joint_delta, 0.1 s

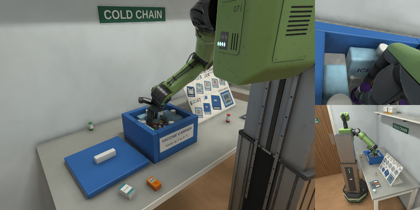R joints -43 47 123 -89 137, 211 -437 88, 20 -3 -98, -22 -97 -1, 8, tips 15 30 125, 16 60 126, 6 45 63, -10 43 55. Torso joints 833. Base. Camera 428 387 548, -28 -88 -39, -95 32 -4

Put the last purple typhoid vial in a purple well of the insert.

R525476486477504492t501512497i501490497m500500500r500500500 B500500500
